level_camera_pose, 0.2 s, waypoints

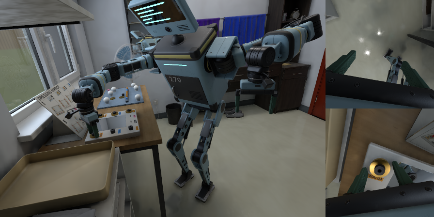R -399 428 761, 1 100 1, -72 0 70, 60. L 342 302 627, 1 100 0, -94 1 33, 110. Base. Camera 474, -3 39 92, 100 9 0
R400607440501600501428500570060 L586576407501600500406501533110 B500500500

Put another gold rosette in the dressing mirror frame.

R400599449500600500428500570060 L586576407501600501406501534110
